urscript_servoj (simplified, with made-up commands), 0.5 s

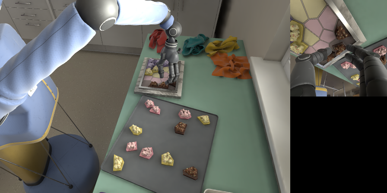R joints 127 -4 -132 81 -66 48 -133, 793 74 80, -13 -18 -98, 49 -87 9, 41, tips 0 -33 176, 15 31 178, -15 31 178. Torso joints 466. Base. Camera 634 -766 835, 3 69 -73, 100 -8 -3
servoj([2.2094, -0.0776, -2.3059, 1.4142, -1.1544, 0.8414, -2.3269])
rq_move(186)
set_thumb([0.000, -0.033, 0.176])
set_index([0.015, 0.031, 0.178])
set_middle([-0.015, 0.031, 0.178])
set_torso([0.466])
set_base([0.000, 0.000, 0.0000])

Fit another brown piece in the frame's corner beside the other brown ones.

servoj([2.1951, -0.0719, -2.3043, 1.4208, -1.1472, 0.8329, -2.3202])
set_base([0.000, 0.000, -0.0001])
